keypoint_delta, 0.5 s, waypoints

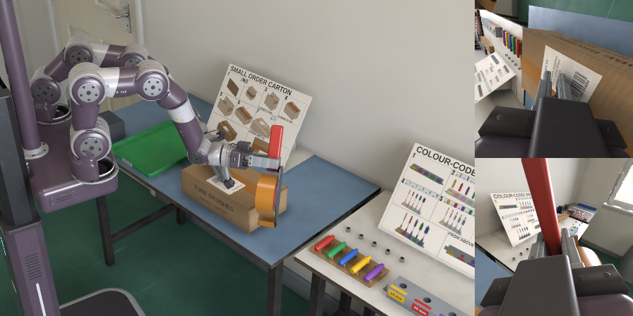R 112 935 1434, 97 1 -25, -23 -38 -90, 26. L -36 1131 1650, 53 67 -52, -48 74 47, 12. Base. Camera 2014, 0 54 84, 100 0 0

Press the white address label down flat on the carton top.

R500500500494489477506508524 L505491495501499501501499501 B500500500
